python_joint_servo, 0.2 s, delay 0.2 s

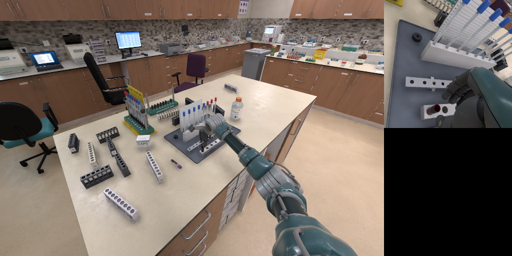R joints 43 44 -26 70 37 -66 23, 668 -410 93, 0 1 -100, 96 -30 -1, 27, tips 15 26 124, 21 67 126, 4 68 125, -13 68 122, -28 71 109. Torso joints 899. Base. Head -29 35. Camera 133 -48 657, 71 -39 -58, -48 -88 0
arm.servo_j([0.745, 0.771, -0.461, 1.221, 0.651, -1.145, 0.395])
arm.gripper.move(0.027)
arm.move_thumb(0.015, 0.026, 0.124)
arm.move_index(0.021, 0.067, 0.126)
arm.move_middle(0.004, 0.068, 0.125)
arm.move_ring(-0.013, 0.068, 0.122)
arm.move_little(-0.028, 0.071, 0.109)
torso.move(0.899)
base.move(0.000, 0.000, 0.000)
head.move(-0.499, 0.619)

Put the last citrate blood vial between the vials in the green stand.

arm.servo_j([0.745, 0.761, -0.468, 1.195, 0.659, -1.113, 0.355])
arm.gripper.move(0.026)
arm.move_thumb(0.015, 0.025, 0.125)
head.move(-0.497, 0.617)
